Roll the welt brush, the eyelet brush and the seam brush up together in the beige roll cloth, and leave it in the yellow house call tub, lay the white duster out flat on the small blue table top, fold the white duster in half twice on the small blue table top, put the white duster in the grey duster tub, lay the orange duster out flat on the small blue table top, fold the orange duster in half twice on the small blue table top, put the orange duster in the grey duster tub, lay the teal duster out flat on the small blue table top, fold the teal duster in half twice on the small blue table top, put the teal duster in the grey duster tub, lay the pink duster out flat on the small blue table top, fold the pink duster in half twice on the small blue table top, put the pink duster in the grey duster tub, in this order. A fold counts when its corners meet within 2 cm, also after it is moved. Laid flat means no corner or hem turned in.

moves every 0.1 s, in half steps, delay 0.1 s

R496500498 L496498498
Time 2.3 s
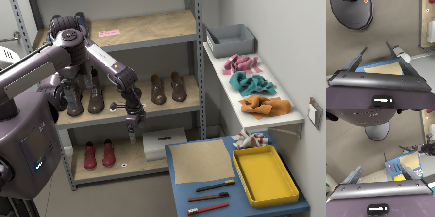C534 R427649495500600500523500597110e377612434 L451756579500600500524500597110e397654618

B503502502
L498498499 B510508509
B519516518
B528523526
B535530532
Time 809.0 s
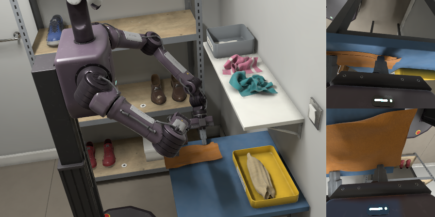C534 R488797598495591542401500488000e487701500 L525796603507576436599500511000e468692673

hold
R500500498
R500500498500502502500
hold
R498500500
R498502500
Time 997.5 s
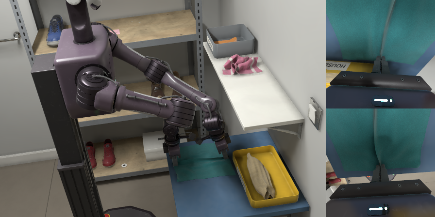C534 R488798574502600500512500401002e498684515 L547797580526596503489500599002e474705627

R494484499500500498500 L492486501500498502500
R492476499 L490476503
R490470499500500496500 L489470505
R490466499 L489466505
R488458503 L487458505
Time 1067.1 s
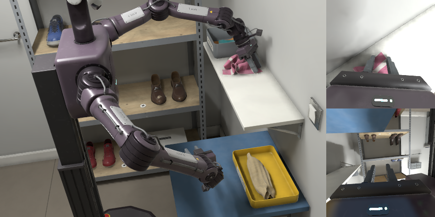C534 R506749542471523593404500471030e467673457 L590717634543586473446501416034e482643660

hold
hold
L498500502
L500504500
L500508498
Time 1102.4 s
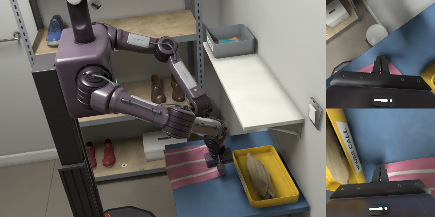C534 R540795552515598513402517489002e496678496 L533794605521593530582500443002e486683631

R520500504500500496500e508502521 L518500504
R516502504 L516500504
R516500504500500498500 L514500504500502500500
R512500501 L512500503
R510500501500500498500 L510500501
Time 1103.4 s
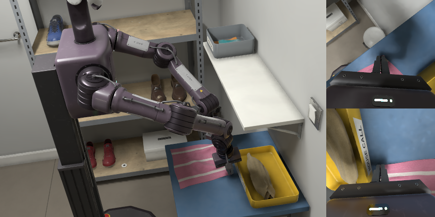C534 R548796553518598513402519489002e498679500 L540796606522593531581500442002e485686628

hold
L498500502
hold
L498502504
L498504504500498500500
L498504504
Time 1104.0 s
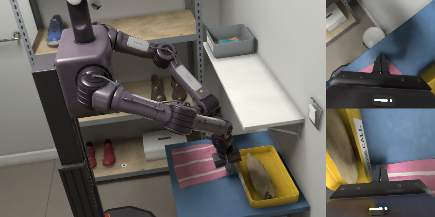C534 R548796553518598513402519489002e498679500 L541797607521593531582500442002e484686627

hold
hold
L498502504
L498502504498500498500
hold
hold
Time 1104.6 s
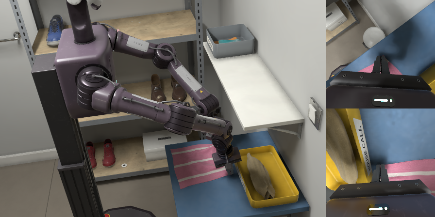C534 R548796553518598513402519489002e498679500 L541797607522593530582499442002e484686628

hold
hold
L496500504500500500510
hold
L498500502
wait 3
L498500504500500500504
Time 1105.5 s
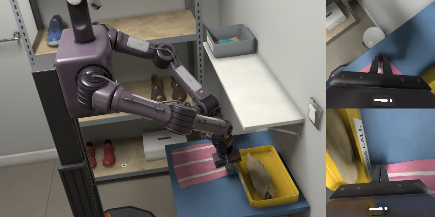C534 R548796553518598513402519489002e498679500 L541797607522593531582500443012e484687628

hold
L498498504498500500504
L499498506
L501498508500500500504
hold
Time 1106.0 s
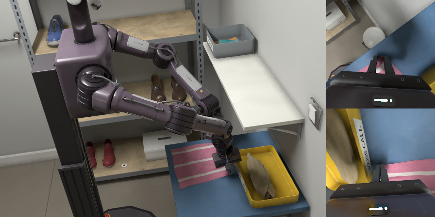C534 R548796553518598513402519489002e498679500 L541797608522593530582499443024e484686628

L498498504500500500504
L497498506
L499498506500500500503
L499500506
L499500506
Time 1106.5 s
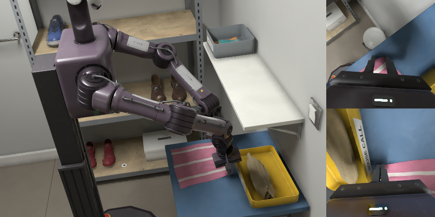C534 R548796553518598513402519489002e498679500 L542797609522593530582500443031e484687628

L499498506
L499498506
hold
L498500504
hold
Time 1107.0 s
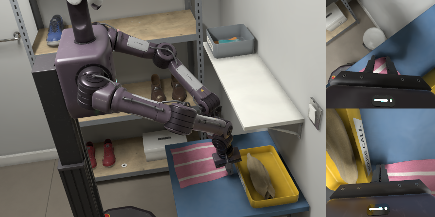C534 R548796553518598513402519489002e498679500 L542797609522593530582500443031e484687629

hold
L498498504
L498496504
L498494504
L498494504500502500500
L497496506
L497498508
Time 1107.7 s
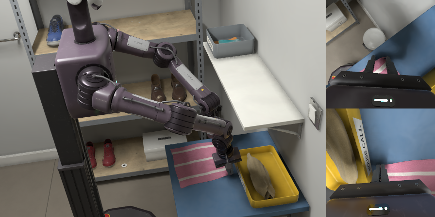C534 R548796553518598513402519489002e498679500 L542797610522593530581500442031e485686630

L497498512
L496498514
L496498514
L497498512
L499498512
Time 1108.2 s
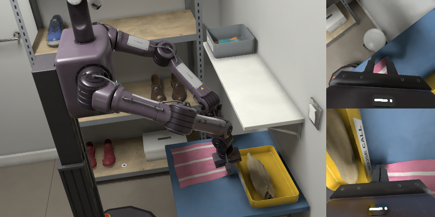C534 R548796553518598513402519489002e498679500 L542797613522593530581500442031e485685632

L499498512
L497498512
L497498510
L497498508
L495498505
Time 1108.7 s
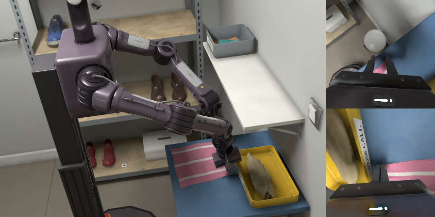C534 R548796553518598513402519489002e498679500 L542797615522593530581500442031e485685634

hold
L498498504
hold
hold
hold
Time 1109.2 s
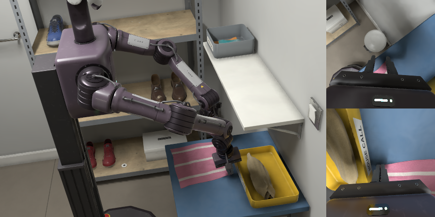C534 R548796553518598513402519489002e498679500 L542797616522593530581500442031e485685635

R498498500498500498500
R498498498498500496500
R496498496500500496500
R497498494501500494500 L496498502502498498500
R499500494499500494500
R498500496498500496510
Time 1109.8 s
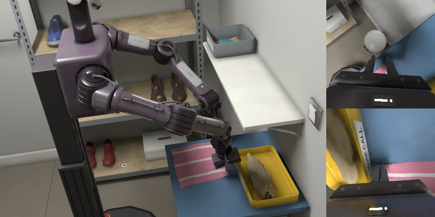C534 R548796552521597513403523489002e497679498 L542797616522592531582500442031e485685634

R498498498500500496505
R500498500501500494507
R500498502501500494500
R498496502501500494500
R498496502500500496508
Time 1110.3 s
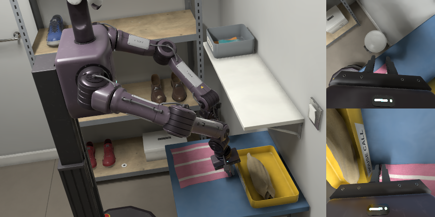C534 R548796551525596513404527489004e496679497 L542797616522592531582500443031e485685634

R500498500500500496509
hold
R498498502
R500496502 L496496502
R502496502 L496494502
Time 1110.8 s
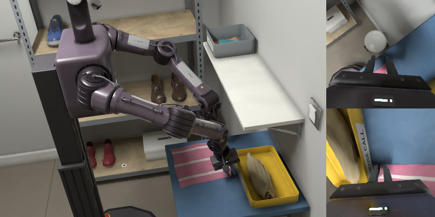C534 R549796551527595513405529489013e496679496 L542797616522592531582500443031e485685634

R502494502 L496490502
R502494502 L496488502
L496486500
R500494500 L494486497498498500500
R498488500 L495484495494492497500
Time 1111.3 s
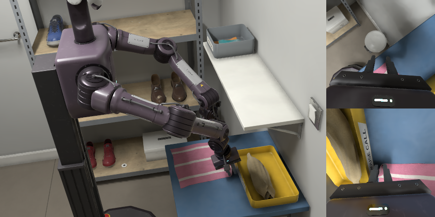C534 R549795551527595513405529489013e496678496 L542794615522593531582500443031e485683636

R496484500 L493480493491486495503
R494480501 L491478489485480492500
R492476501 L492478485481474490500
R494476501 L491478487481472490500
R494478501 L491478487483474490500
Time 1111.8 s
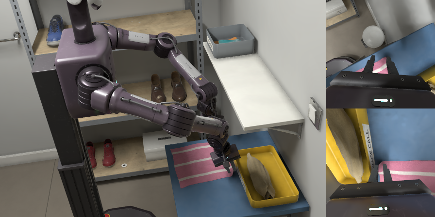C534 R549790551528595513405529489013e496675494 L540788612524595522591486462034e485681645

R496482500 L495484489487480492500
R498488500 L497488492489486495500
R498494502 L496494496
R496496502
L496498500500500500500
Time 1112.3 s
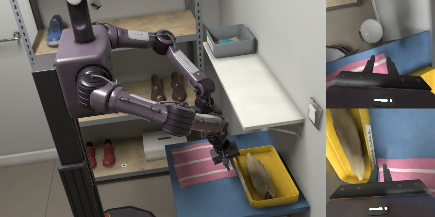C534 R548787551528595513405529489013e496674492 L540786610526595517594479474034e484680649

hold
R496498500500498500504
R484498500498494500500 L498500500498494498500
R470496498496490500507e502490500 L498498498496488498503
R450494496494482501500 L496498496492480497500
R432490494492474503509 L497498492489474495500
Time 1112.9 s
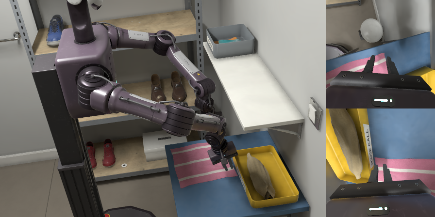C534 R544787551527596513406529482015e496671491 L540786609526595517596478481034e484681649

R422492493489470505500 L497498490487470494500
R422492493489470505500 L499496490487466494500
R424492495490468503500 L499496492487466494500e498510498
R426492495490468503505e493500487 L497498490487466494500e498508498
R430492496490468503500e493502487 L499496488487466494500
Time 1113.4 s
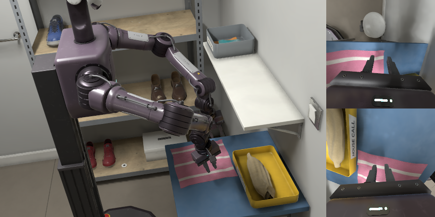C534 R523785549520597511415523453027e494668485 L540785606526596513595472513037e483684651

R434494496490470503500e495506491 L499496488489466495500
R442496499490470503500 L500498486489466495500
R445498502492468503504 L498500484486466496500
R453498505492468501500e502506504 L500498484486466496500
R459500507492468501500e501514508 L502500484488466497500
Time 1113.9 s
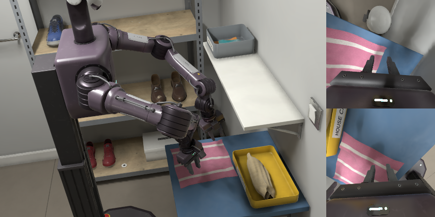C534 R507784548515599507432516428031e493669484 L540785602526596510584472547037e481688650

R460502513492468501500e506514519 L502502482488466497500
R460504517492468499500 L505502478488466497500
R463504522492468499500 L505504476488466497500
R465506524490468501503 L507504477488466499500
R469506527492470501500 L507504477488466499500
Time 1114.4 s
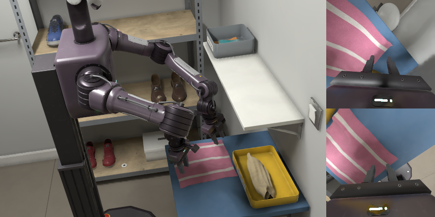C534 R497785553513599504458509410031e496672491 L542786596526596508562477575037e481692645

R473506527494470499504 L507504477488466497500
R475506527494472501500 L505506474488466497500
R479506528496474504500 L507506477488466497500
R485506526496474504500 L505504474488466499500
R489508525498476504500 L503504476488466499500
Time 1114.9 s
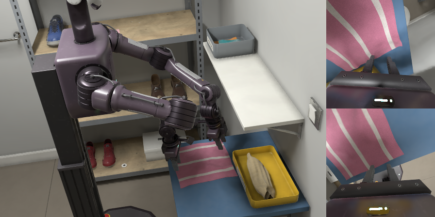C534 R491787560511599501484503401035e499674502 L545788589526596506534485593037e480696638

R493508525498478504500 L503506476488466497500
R493508523498480504500 L503508476488466497500
R493508525498480504500e506500533 L505506476488466499500
R493508523498480504503e504500533 L503506478490466499500e500502466
R494508519500484502500e503500525 L502506480492472497500
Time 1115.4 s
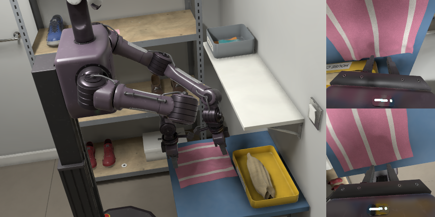C534 R489790567507600501505500400035e501675511 L546791582525597504501496600037e478699631

R494506513500488502500e502500516 L502502484494480497500
R497502508e501500508 L497500494496488500500
Re500502502
L498498502
R498498502
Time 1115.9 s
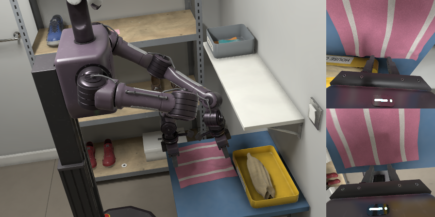C534 R488791569505600501512500401038e501675513 L547792579526597503487500599037e478700629

hold
hold
R500502502 L498500502
R500504502 L498502502
R500508502500500502500 L498506502
R502512502 L498510502
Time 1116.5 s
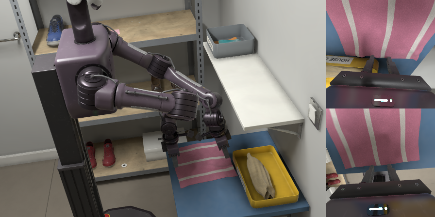C534 R489792570505600501512500401038e501676513 L547792579526597503488500599037e478700628

R504516504500500502500 L498512500500502500500
R504516504500500504500 L500512500
R504514502 L500512502
R502512502500500502500 L498510502
R500510502 L498506500
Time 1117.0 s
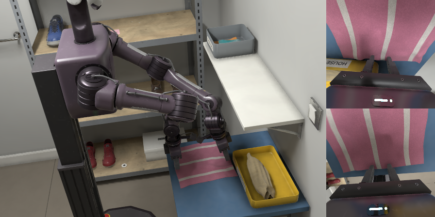C534 R490797570502600500512500401038e500678515 L548796579526597503489500599037e477700625

R500506502 L498502500
R500502502 L496500502
hold
hold
hold
hold
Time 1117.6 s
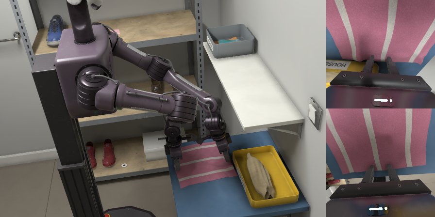C534 R490798571502600500512500401038e500679515 L548797579526597503489500599037e477700624

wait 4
L498500502
L498502502
hold
L498502502500498500496
hold
hold
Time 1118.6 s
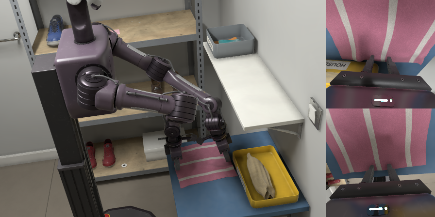C534 R490798571502600500512500401038e500679515 L548797579526597503488500599037e477700623

hold
hold
L498504504
L498504504500500500496
hold
L496502504
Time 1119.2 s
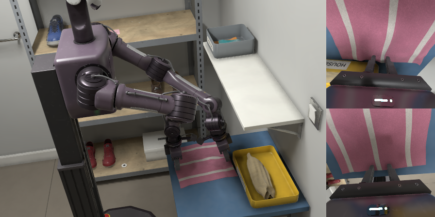C534 R490798571502600500512500401038e500679515 L548797579526597503488500599029e477700623

hold
L496504504500500500495
hold
hold
hold
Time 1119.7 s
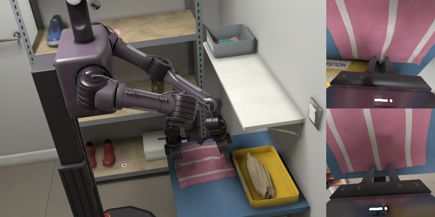C534 R490798571502600500512500401038e500679515 L548797579526597503488500599024e477700623

L496504504500500500494
hold
hold
hold
L496504504500500500494
hold
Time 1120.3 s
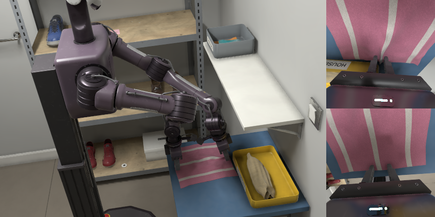C534 R490798571502600500512500401038e500679515 L548797579526597503489500599013e477700623

hold
hold
L495502505500498500494
L495504505500498500494
L498504504500500500495
hold
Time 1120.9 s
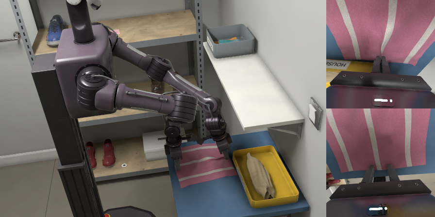C534 R490798571502600500512500401038e500679515 L548797579526597503488501599002e477700624

hold
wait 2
L496502504
hold
L498504504
hold
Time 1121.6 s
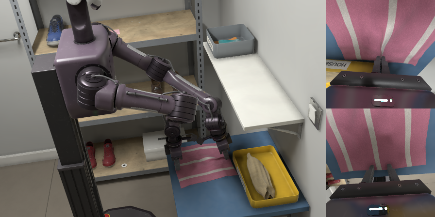C534 R490798571502600500512500401038e500679515 L548797579526597503488500599002e477700624

hold
hold
R500500500
R500504500500500502500
R502506498
R502506498
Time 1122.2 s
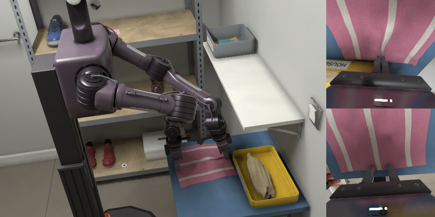C534 R490798571501600500512500401038e500679515 L548797579526597503488500599002e477700623

R502506498498500500497
R500506498498500500496
R500504498500502500504
hold
hold
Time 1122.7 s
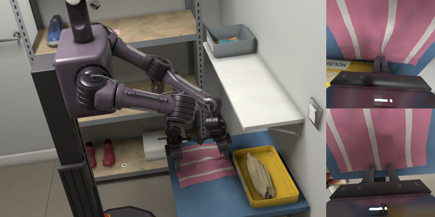C534 R490798571501600500512500401036e500679515 L548797579526597502488501599002e477700623

R500506500
R500506500500500498506
R500504500
R500504498498500500504
hold
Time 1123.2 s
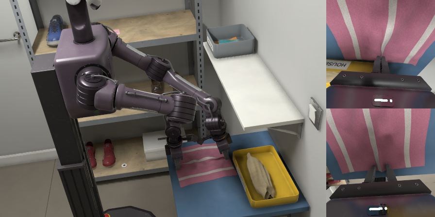C534 R491798571501600500512500401024e500679515 L548797579526597503488500599002e477700623

R498506500500500500495
hold
R498504498500500500493
hold
R498504500500500500494
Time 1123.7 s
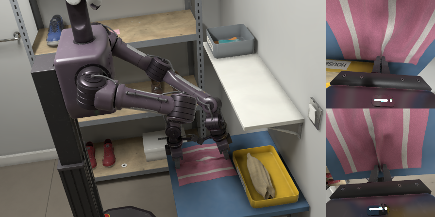C534 R491798571501600500512500401012e500679515 L548797579526597503488500599002e477700623

R498506498498500500494
hold
R498504500500500500495
hold
hold
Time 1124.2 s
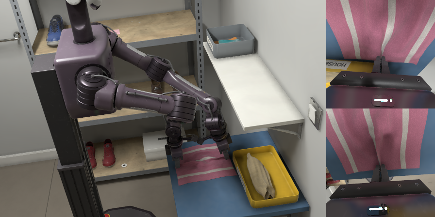C534 R491798571501600500512500401003e500679515 L548797579526597502488501599002e477700623

R498506500
hold
R498504500
hold
hold
R498506500
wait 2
R498502502500502498500 L495502505
R496498502 L493498505
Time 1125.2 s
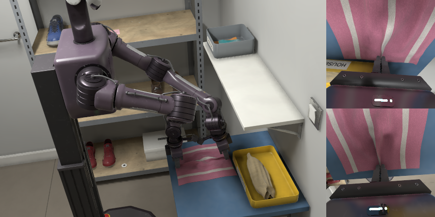C534 R491798570501600500512500401002e500679515 L548797579526597503488500599002e477700624

R492492503 L491492507
R489484507500500498500 L489484507
R487478509 L487478507502500500500
R485476506500500496500 L485476504
R485476506 L485474504
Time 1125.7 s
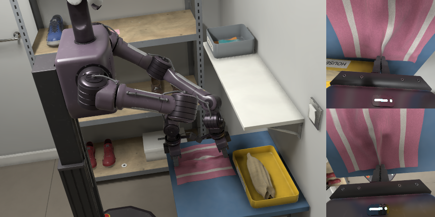C534 R489795572503600500511500401002e500678515 L546794580526597503488500599002e477701629

R487474507 L487474507
R487470509 L489470507
R487468509 L489466507
R487462509 L487462509
R485458508 L485458508
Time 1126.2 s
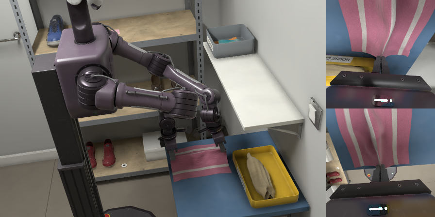C534 R485787574504600501512500401002e501674515 L544786582526597503488500599002e477700636

R485456510 L485454508
R487456511 L487456509e506486515
R488458513 L487458511
R486464514 L486462512
R485466520 L486466516
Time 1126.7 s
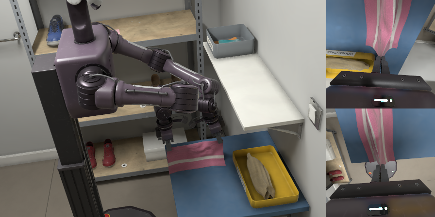C534 R482775577504600501511500401002e502669517 L540774584526597503488500599002e478698642

R485468524 L485468522
R485470528e500484530 L485470528
R484472532 L484470532
R484474536 L486472537e500486532
R484478536 L485478539e503476539
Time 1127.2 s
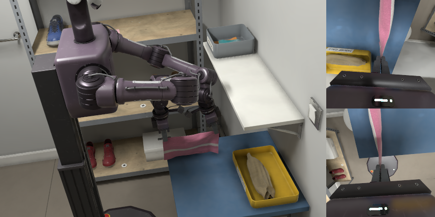C534 R479767584504600501511500401002e502665525 L537766591526597503488500599002e477696651

R487482539 L487482539e503472539
R491488539 L489488539e500472538
R491496539 L491494539e498474536
R491500541 L491498541e496474538
R491502545 L491502545e491476541
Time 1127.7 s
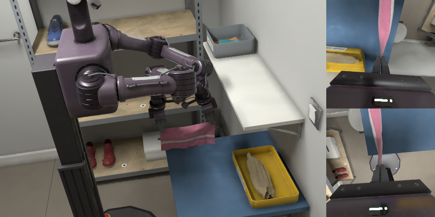C534 R476764595504600500511500401002e501665535 L534763603526597503488500599002e476689662

R492502549 L490502549e489476539
R492504551 L492504551e483484540
R492504549 L492504549
R492504547 L490504547
R493504543 L493502543
